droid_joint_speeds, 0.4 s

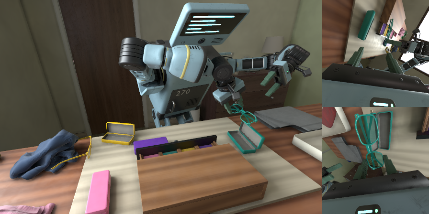R joints 151 29 -113 107 -50 48 72, 464 -6 989, -3 53 -85, -18 -84 -51, 45. L joints 125 65 -79 112 -48 66 44, 462 178 1043, 0 -77 -64, 0 -64 77, 66. Torso joints 352. Base. Camera 923 -543 1277, -85 36 -39, 41 91 -5

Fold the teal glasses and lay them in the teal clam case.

[0.02, -0.47, -0.20, -0.34, -0.10, 0.41, 0.45, 0.64, -0.06, 0.39, -0.01, -0.19, 0.34, 0.26, -0.53, 0.40, 0.001, 0.000, 0.000, 0.000]
